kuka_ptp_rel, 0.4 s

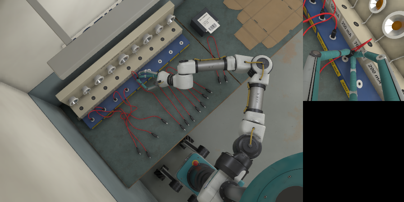R joints 91 69 -89 112 -126 32 -59, 697 -186 89, 77 37 -53, 47 -88 8, 4, tips 0 -16 197, 0 4 199, -6 2 200. Torso joints 230. Base. Camera 381 68 1525, 12 -13 -98, -76 -64 0

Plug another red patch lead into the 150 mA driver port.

PTP_REL {A1 -0.89, A2 -0.52, A3 0.94, A4 1.93, A5 -6.09, A6 2.59, A7 2.50}
GRIP(52.4)
